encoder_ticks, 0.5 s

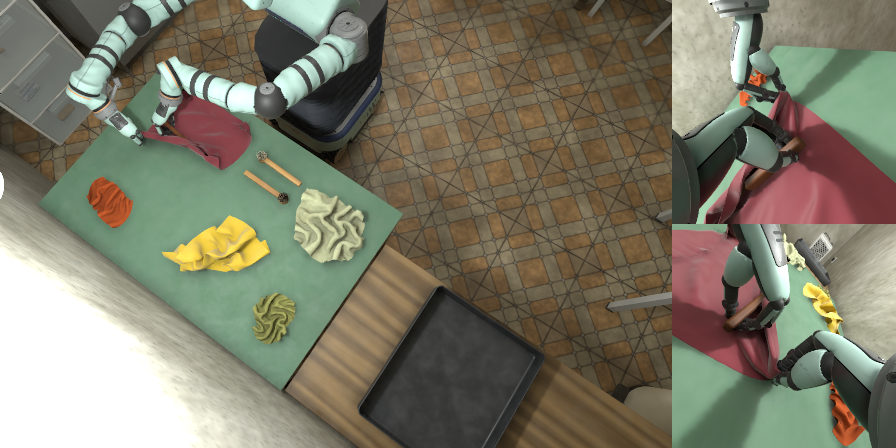R joints 98 49 -42 59 129 -99 -19, 719 -158 26, 0 0 -100, 21 98 0, 0, tips 9 35 105, 18 37 104, 5 44 106. L joints 127 24 -85 79 92 -92 111, 636 -114 15, 0 0 -100, -100 6 0, 7, tips 13 -30 104, 18 -50 105, 3 -51 105. Torso joints 40. Base. Camera 847 667 1245, -20 -15 -97, -57 82 -1
3164,2603,1574,2716,3511,918,1829,0,9,35,105,18,37,104,5,44,106,3490,2320,1085,2944,3100,1004,3314,7,13,-30,104,18,-50,105,3,-51,105,40,0,0,2048

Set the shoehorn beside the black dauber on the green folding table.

3164,2604,1574,2716,3511,918,1829,0,17,70,84,14,18,92,4,31,98,3492,2306,1092,2939,3100,1008,3296,0,17,-59,90,17,-32,97,4,-41,101,40,0,0,2048
